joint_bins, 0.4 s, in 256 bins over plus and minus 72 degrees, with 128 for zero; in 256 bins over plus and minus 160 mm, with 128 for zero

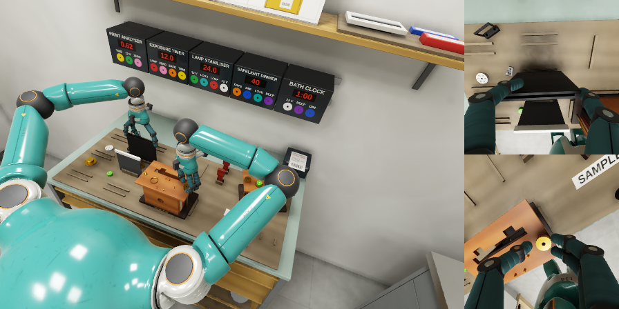R joints 128 61 -67 120 114 -97 -149, 385 -83 162, 1 0 -100, -50 -86 0, 29, tips 0 -24 145, 12 22 147, -12 22 146. L joints 126 68 -82 91 -73 94 -44, 546 204 138, 0 -1 -100, -8 -100 1, 105, tips 0 67 146, 12 -36 147, -12 -74 145. Torso joints 380. Base. Camera -101 -327 823, 72 15 -68, 32 -94 13

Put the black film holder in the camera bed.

134 145 128 125 136 121 143 58 128 128 128 128 128 128 128 128 128 142 124 129 120 136 140 129 182 128 128 128 128 128 128 128 128 129 127 128 128 128
